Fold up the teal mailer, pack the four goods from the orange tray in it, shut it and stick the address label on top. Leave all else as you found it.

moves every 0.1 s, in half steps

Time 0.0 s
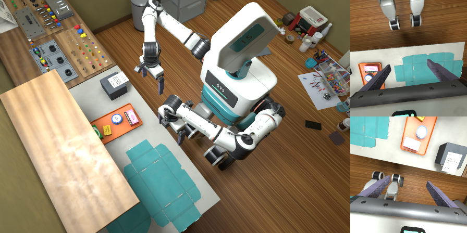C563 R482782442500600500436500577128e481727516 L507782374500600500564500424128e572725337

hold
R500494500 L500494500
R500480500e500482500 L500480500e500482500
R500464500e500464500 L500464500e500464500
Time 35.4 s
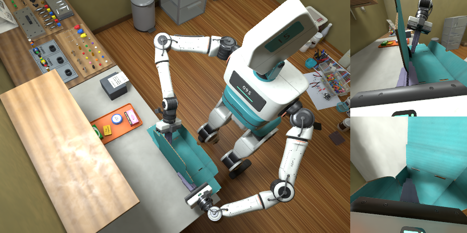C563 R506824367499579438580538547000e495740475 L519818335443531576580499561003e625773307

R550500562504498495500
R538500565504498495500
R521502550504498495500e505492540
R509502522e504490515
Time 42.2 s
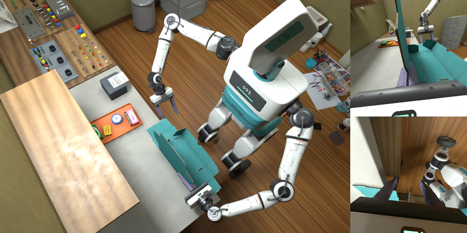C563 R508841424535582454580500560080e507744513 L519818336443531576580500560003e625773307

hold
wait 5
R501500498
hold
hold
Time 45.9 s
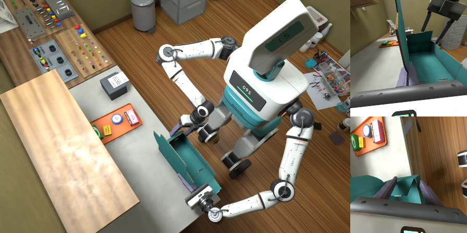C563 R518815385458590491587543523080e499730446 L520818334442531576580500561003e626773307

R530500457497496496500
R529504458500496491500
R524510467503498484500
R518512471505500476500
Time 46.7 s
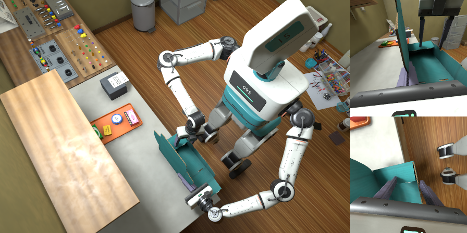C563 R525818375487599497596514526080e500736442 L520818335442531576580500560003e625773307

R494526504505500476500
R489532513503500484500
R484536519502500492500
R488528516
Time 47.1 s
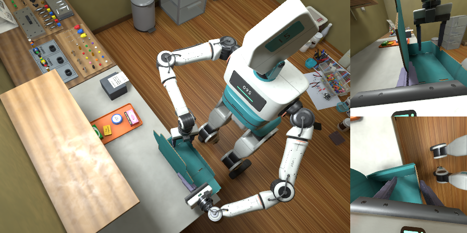C563 R523824377500600500596500527080e499740446 L519818335442531575579500561003e625773307

R493516510
R497508505
hold
R499506506501498498500
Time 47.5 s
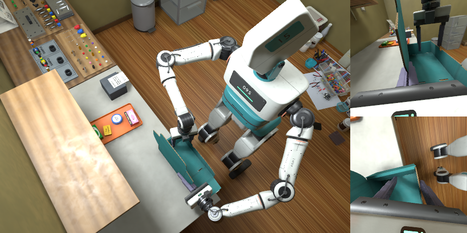C563 R523824377499600499596501527080e498741447 L519818335442531575579500561003e626773307

R499508515501478498500e496496509
R500508527503454499500
R497506530503444499500
R492504525503444499500
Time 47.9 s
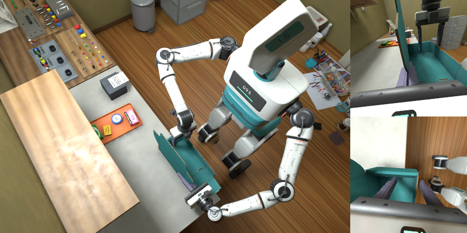C563 R522825382500600500582500558080e497740450 L519818335442531576580500561003e625773307

R488504521502444501500
R484502519500444500500
R483502516500446500500
R481502513502446501500
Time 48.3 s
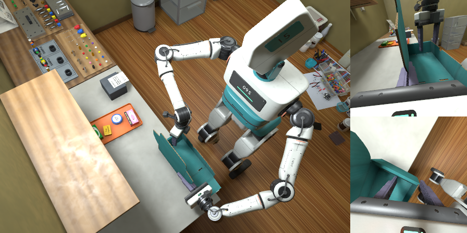C563 R520825385500600499555501584080e496740455 L519818335442531576579500561003e625773307

R479502512502444501500
R478502509502444501500
R479500508502446501500
R477500507502446501497
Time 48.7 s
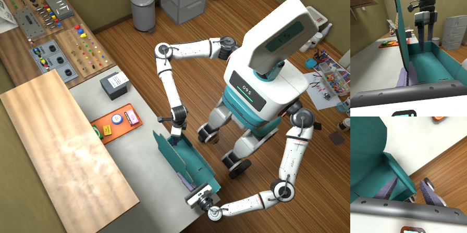C563 R515825387500600500509500600080e496740458 L519818335442531575579500561003e626773307

R477502502500444500500e499496506
R477504498500444500500e501492498
R479506488502446501500e502500487
R481510480502446501500e502508481
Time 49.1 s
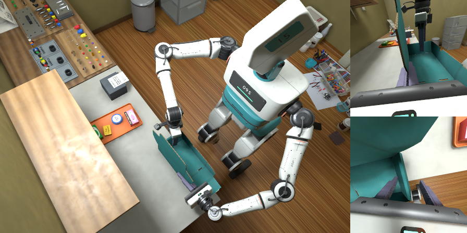C563 R510826386501600500466500594077e496739458 L519818335442531575579500561003e626773307

R484512473499444502463e506506474
R490512469499448502460
R494506480500468500460
R496502494500490500463
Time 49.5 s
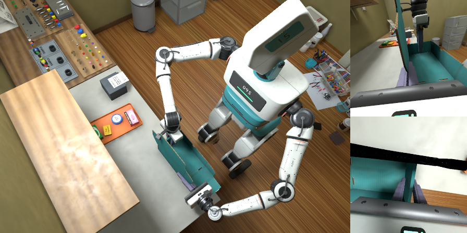C563 R509827381501600500439501580024e497741453 L519818336442531575579500561003e626773307

hold
R500504500503502504500
R501506498511502510500
R501508498518502513500
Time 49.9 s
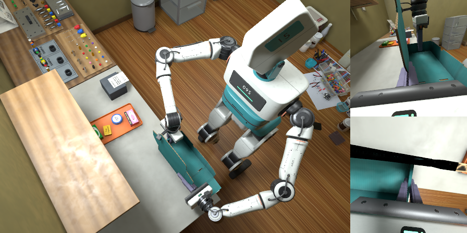C563 R508827382497600503439496579009e497740451 L519818335442531575579500561003e626773307

R497508501523502517500
R496510503526502519500
R496510505527502522500
R497512505527500522500
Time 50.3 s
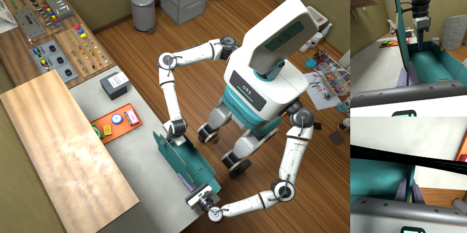C563 R507827382487598516440479578017e500739442 L519818335442531575579500561003e626773307

R498512504521502517500
hold
hold
R500506500505500503500 L499506506500502500517
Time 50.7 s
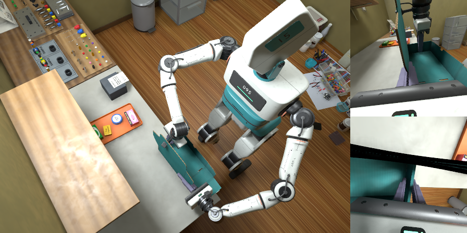C563 R507827382485597519441475577019e501739438 L519818335441531575579500561003e626773307

R500502500502500501512
R500500500502500501500
hold
hold
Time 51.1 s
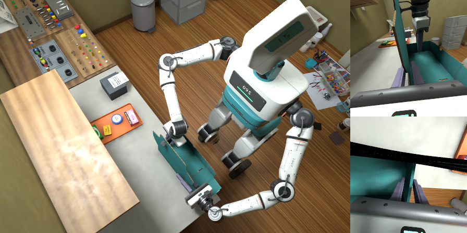C563 R507827382486597518440478577031e501738441 L519819336442531576579500561020e626773307

hold
hold
R500498500500502500500 L504498495
R501496498490502493500 L519490474
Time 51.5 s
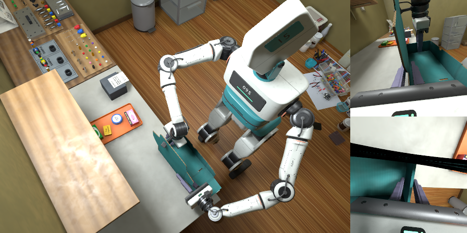C563 R507827382485597519441476577031e501738439 L520819335442531576579500561020e626773307

R504492495479500483500 L535482450
R506490496474500481500 L542478440
R504492495476500482500 L542478440
R502496496485500489500 L543480438
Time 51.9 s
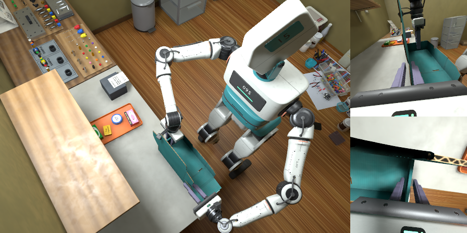C563 R508825381499600501439499580031e497739452 L529814321442531575579500561020e631770305

R501498498495500496468 L542480440
L542478440
L538482443498500499480
L518500453487498494500
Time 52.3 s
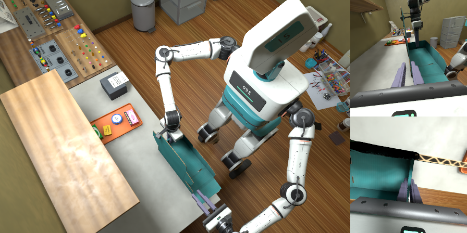C563 R508825381500600500439500579009e496740453 L538810310442531575579501561020e634767303

L498520468476496491500
L488526479472494489500
L488524483472494489500
L489520490470494488500e517468488
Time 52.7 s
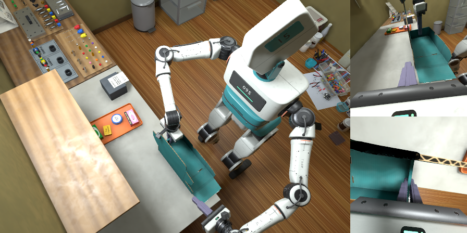C563 R508825381500600500439500579008e496740453 L536814304443550565577506563000e635762301

L487522498470494488500
L486522507472494489500
L485522513472494489500
L483522521470492488500
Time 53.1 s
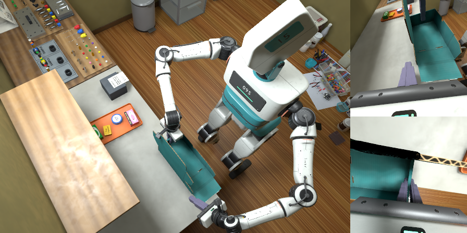C563 R508825381500600500439500579008e496740453 L533819305446568549575514564000e638756299

L481520526469492490500
L481518526473494492500
L484516524477496491500
L490512515486498493500
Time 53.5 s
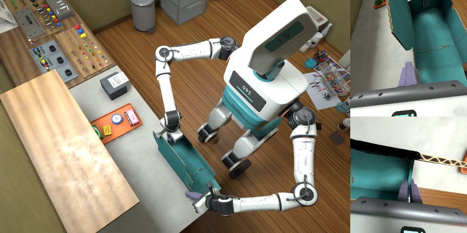C563 R508825381500600500439500579008e496740453 L529824311449580531574522564000e636751298

L494506508493498497500
hold
hold
L502500501500500500500
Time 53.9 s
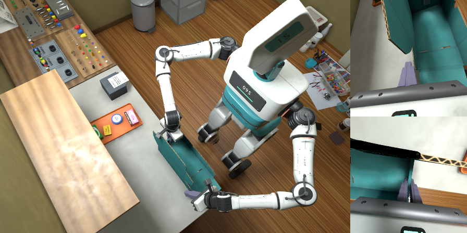C563 R508825381500600500439500579008e496740453 L528824312450582528573523564000e635750299

hold
hold
hold
L520500514
L539502530
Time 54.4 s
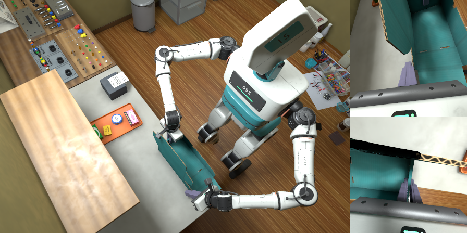C563 R508825381500600500439500579008e496740453 L530824313450582528573523564000e637749298

L541500540
L535500543e530486497
L524502547497500501500
L513502546494498504500
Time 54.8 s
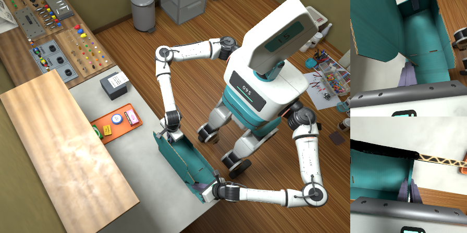C563 R508825381500600500438500578008e496740453 L537824321449582527573524564000e643747297

L503502539486494511500
L496500531481492517500
L485498537489494515500
L471498542497496507500
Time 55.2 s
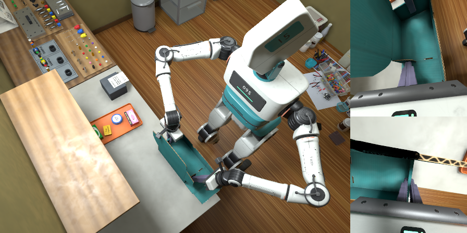C563 R508825381500600500439500579008e496740453 L537825331440579515567538564000e644747297

L459498536
L453500529e442500506
L447500514e441496507
L448500502e452500508
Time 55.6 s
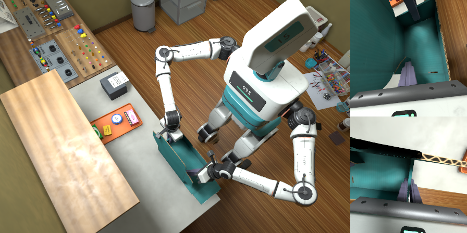C563 R508825381500600500440500580008e496740453 L527824337440578515566539565000e633748299

L468500498e471502506
L489500499e490500502
Le500500500
hold
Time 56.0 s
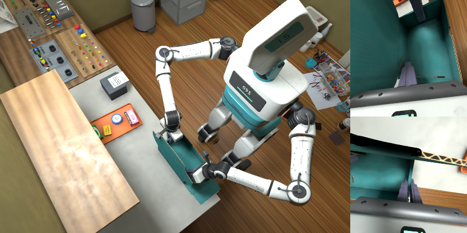C563 R508825381500600500440500580008e496740453 L522825337440578515566539565000e629748299

hold
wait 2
L505500503
L536498517502502496500
L567498532506504492500
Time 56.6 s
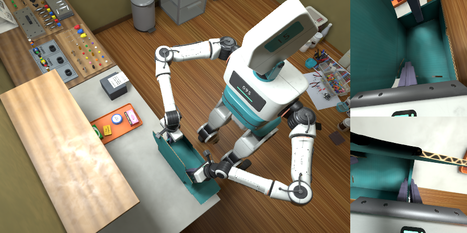C563 R508825381500600500440500580008e496740453 L526824338440579516567538564000e631748299

L572500526507504490500
L562502514506502492500
L537502506
L513502502502502496500
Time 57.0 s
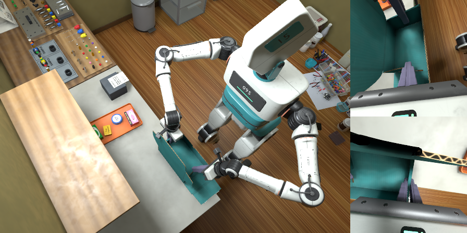C563 R508825381500600500439500580008e496740453 L538824342445581519569532565000e640747298

hold
hold
L500500500
L511500490501500498500
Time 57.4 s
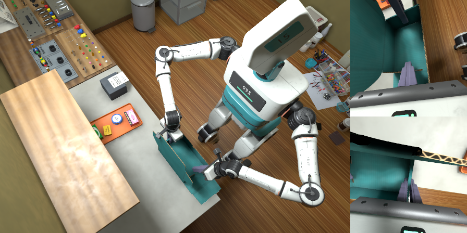C563 R508825381500600500439500579008e496740453 L539824342446582520570531564000e640746298

L536500471504502495500
L555500451506502492500
L560500435506502492500
L558500435506504492500
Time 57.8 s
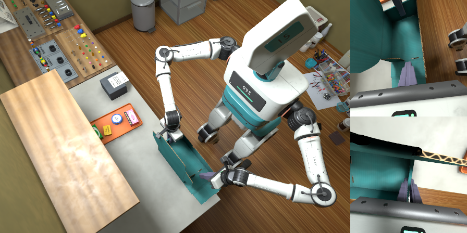C563 R508825381500600500439500579008e496740453 L547824334449583523572526565000e652745298

L554500446507504490500
L552500465507504490500e539492506
L551500487506504492500e531490506
L552500512506502492500
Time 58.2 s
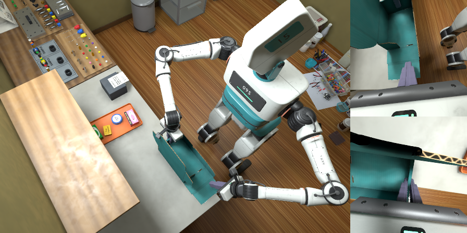C563 R508825381500600500439500579008e496740453 L561824324456585530575517563000e662743299

L559500535507502490500
L554502546505504489500
L533502547505504489500
L505502551507502490500
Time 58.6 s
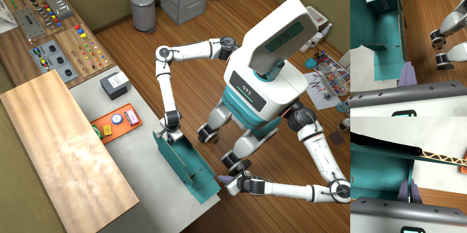C563 R508825381500600500439500580008e496740453 L572824333463586534578508563000e667743300

L477502558507504490500
L460502541506504492500
L453500500
L451498472
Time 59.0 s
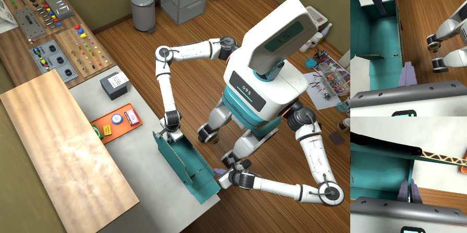C563 R508825381500600500439500579008e496740453 L564825340469587539579501561000e656744298

L449496471
L445496485501500498500e446496497
L441496498505502494500e432494499
L446498512506502492500
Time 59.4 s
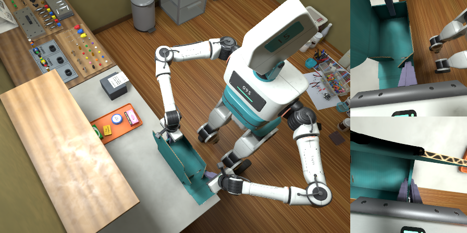C563 R508825381500600500441500581008e496740453 L554824336471587540580499561000e643744297

L452498526505502494500
L463500540504502495500
L473500551
L487502556
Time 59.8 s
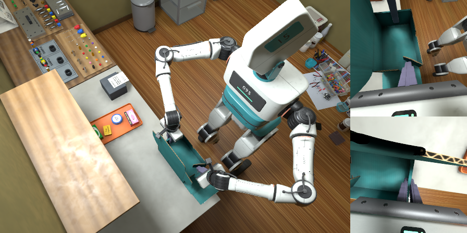C563 R508825381500600500439500580008e496740453 L544824344476586544580492559000e631744299

L505502560
L513502548
L508500524
hold
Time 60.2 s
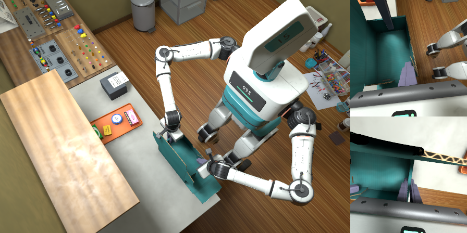C563 R508825381500600500438500579008e496740453 L545824354475586544580493559000e629744299

hold
hold
L481476475497510505500
L464452450494520513500
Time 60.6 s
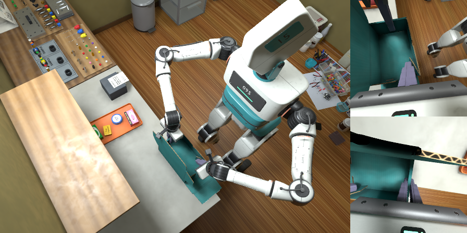C563 R508825381500600500439500579008e496740453 L543822352475586544582495557000e629744299

L476438449492524516500
L499438460492526516500
L517444464492524516500
L534456465492524516500e547482494
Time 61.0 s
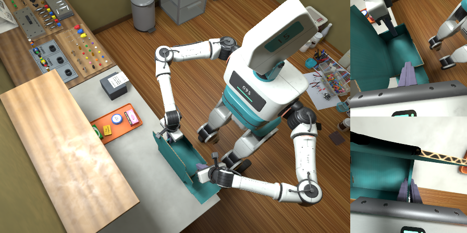C563 R508825381500600500439500579008e496740453 L543808341472586544592511538000e634740298

L552476456490524515500
L566496445491524514500
L575510436493524514500
L578512433493524514500
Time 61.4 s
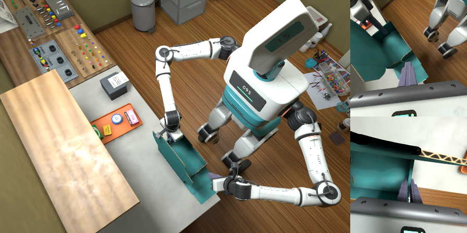C563 R508825381500600500439500579008e496740453 L558807328470585543595524520000e651740297

L578514433493524514500
L572516437492526516500
L556526452490526515500
L538540467491524514500
